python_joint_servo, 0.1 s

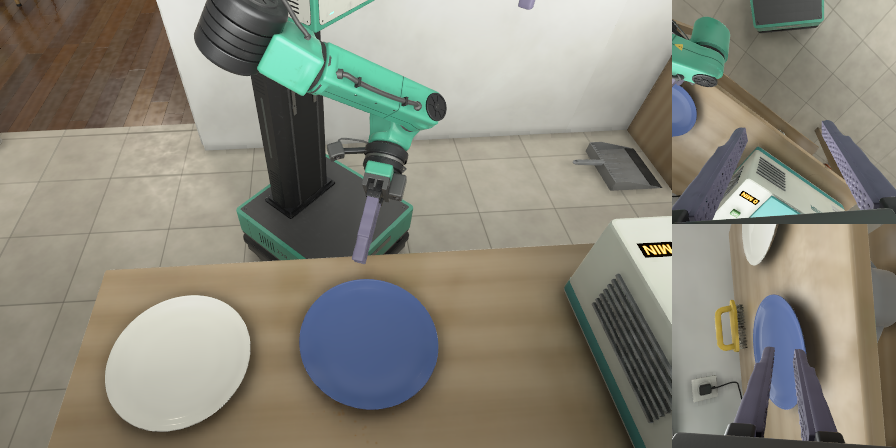R joints 99 50 -129 108 -142 98 -136, 439 -367 62, 35 -79 -50, -21 45 -87, 20. L joints 133 -12 -110 43 139 -103 53, 479 -54 368, 0 0 -100, 0 100 0, 80. Torso joints 636. Camera 687 -688 621, -44 47 -77, 75 67 -2
right.servo_j([1.723, 0.868, -2.249, 1.884, -2.474, 1.711, -2.366])
right.gripper.move(0.020)
left.servo_j([2.319, -0.208, -1.916, 0.755, 2.421, -1.798, 0.931])
left.gripper.move(0.080)
torso.move(0.636)

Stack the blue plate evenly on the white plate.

right.servo_j([1.700, 0.799, -2.234, 1.877, -2.487, 1.687, -2.370])
left.servo_j([2.320, -0.209, -1.916, 0.755, 2.422, -1.798, 0.932])
